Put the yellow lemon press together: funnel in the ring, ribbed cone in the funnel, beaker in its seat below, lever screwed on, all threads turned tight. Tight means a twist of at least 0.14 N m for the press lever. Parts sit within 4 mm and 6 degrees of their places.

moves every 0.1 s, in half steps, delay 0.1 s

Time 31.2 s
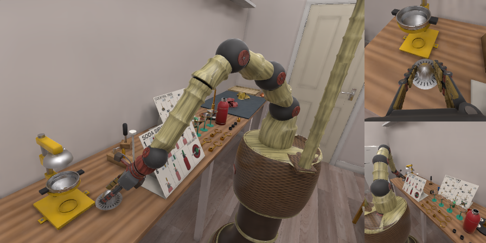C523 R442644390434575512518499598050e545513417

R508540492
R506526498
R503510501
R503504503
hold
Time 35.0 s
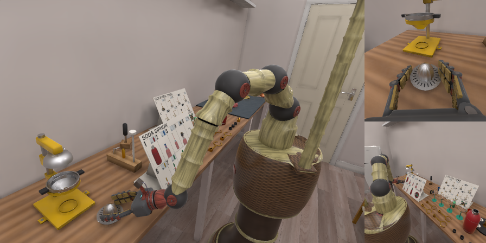C523 R444654388411543516517500598076e547532408

R503496501500500500460
R503496501500500500460
R501496502500500500460
R502496504500500500460
R502496504500500500490
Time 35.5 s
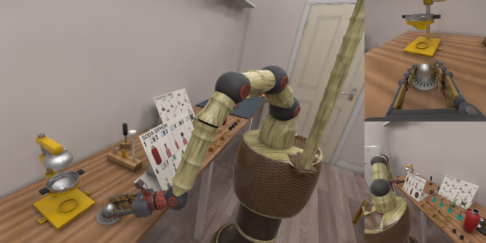C523 R444654387411542516517500598050e547532408

R503496503500500500490
R503496501500500500490
hold
R501486502
R501472502
R499446503
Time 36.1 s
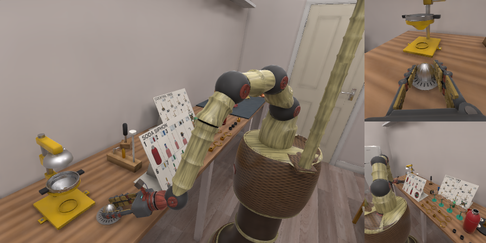C523 R444653388411543516517500599050e547530408

R497426503
R491406504501500502500
R486396504501498502500
R481392501
R477396503501500502500
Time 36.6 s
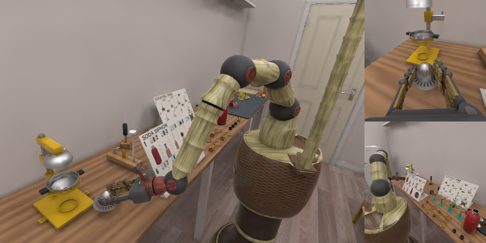C523 R442632388410542515516500599050e552514414

R468408502
R464430502501500502500
R458456502500498500500
R458482504
R467498503500496500500
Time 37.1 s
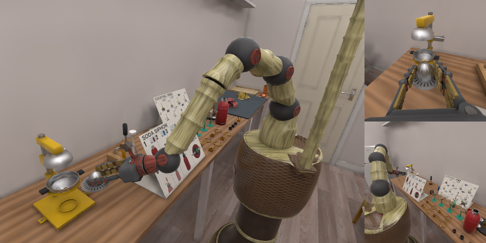C523 R432615388410542514516499599050e552507418

R479504502
R493498503498498501500
R502496504
hold
hold
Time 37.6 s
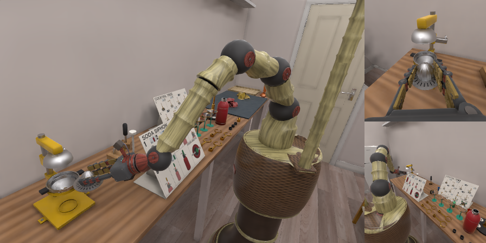C523 R428616388410542513514500599050e550509418

hold
hold
hold
R497496503
R489496505
R474496506
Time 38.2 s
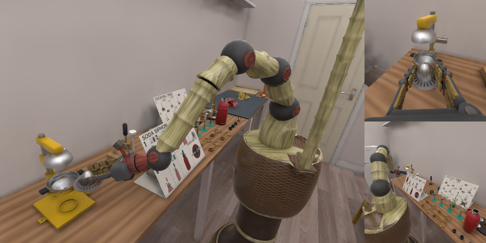C523 R427616388410542513514500599050e550509418

R462496507
R450496510
R444494510
R442494511
R444494510
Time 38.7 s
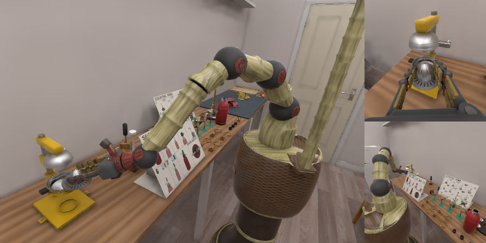C523 R413616390410542513514500599050e543515420

R450498510
R456500508
R468504507
R481508506
R493510503
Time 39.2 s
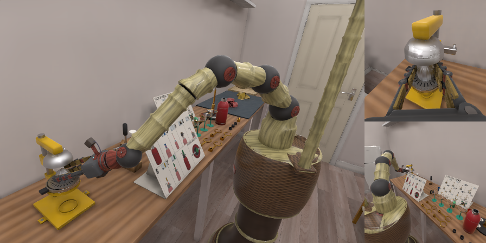C523 R402618392410542513514500599050e538522421

R499508503500500500500
R503504503
R503500503
hold
hold
hold
